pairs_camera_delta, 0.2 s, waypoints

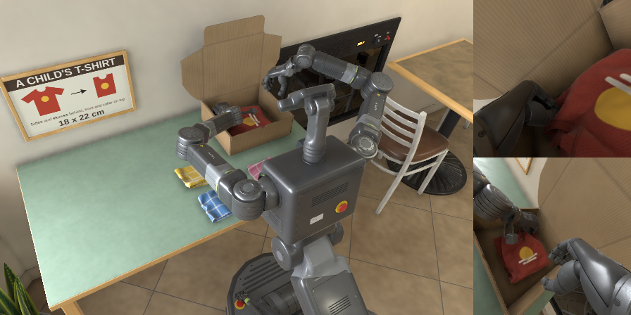R 161 -289 1642, -4 70 71, -86 -38 33, 40, tips 14 19 124, 21 74 125, 4 74 125, -13 75 122, -28 77 109. L -61 -183 1779, -16 42 89, 30 88 -36, 0, tips 14 -46 123, 23 -48 125, 4 -49 125, -12 -47 122, -28 -49 109. Base. Camera 1157, 4 -70 -71

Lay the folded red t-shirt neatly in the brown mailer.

R: position x=+0 y=+0 z=+0 grip=-1 thumb thumb_x=+0 thumb_y=+0 thumb_z=+0 index index_x=+0 index_y=+0 index_z=+0 middle middle_x=+0 middle_y=-1 middle_z=+0 ring ring_x=+0 ring_y=+0 ring_z=+0 little little_x=+0 little_y=-1 little_z=+0 | L: position x=+1 y=+4 z=-4 rotation rx=-0.1 ry=+0.0 rz=+0.0 grip=+1 thumb thumb_x=+3 thumb_y=-13 thumb_z=-6 index index_x=-4 index_y=+10 index_z=-4 middle middle_x=+0 middle_y=+5 middle_z=-2 ring ring_x=+0 ring_y=+0 ring_z=+0 little little_x=+0 little_y=+0 little_z=+0 | base forward=+0 left=-1 turn_left=+0.0
